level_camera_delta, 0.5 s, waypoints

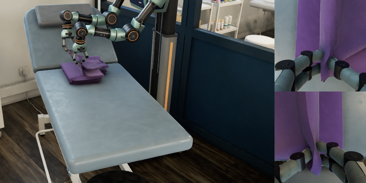R -422 777 2213, 11 97 -24, -91 0 -41, 3, tips 0 -19 144, 12 0 146, -12 2 146. L -328 778 2012, -11 96 24, 91 0 42, 2, tips 0 18 144, 12 -1 146, -12 -2 145. Base. Camera 913, 2 43 90, 100 -5 0

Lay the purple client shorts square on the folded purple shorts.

R486523494500500500497t500529486i500476485m500477487 L485523492500500500498t500471484i500524486m500521487 B500500500
